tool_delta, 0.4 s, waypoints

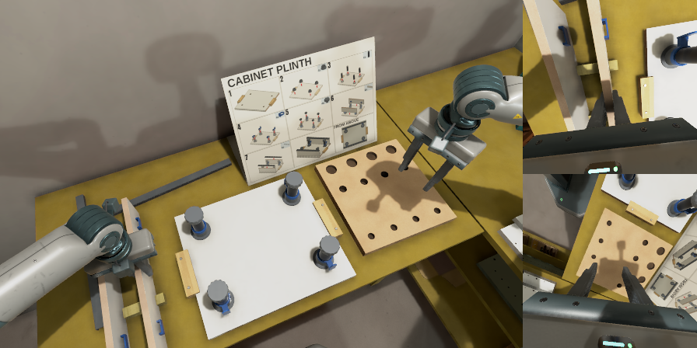R 359 638 403, 0 100 0, -63 0 78, 60. L -293 769 214, 0 100 0, 93 0 37, 14. Base. Camera 817, -1 84 54, 100 1 0

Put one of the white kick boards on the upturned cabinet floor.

R500500500 L502504440500500500486 B500500500
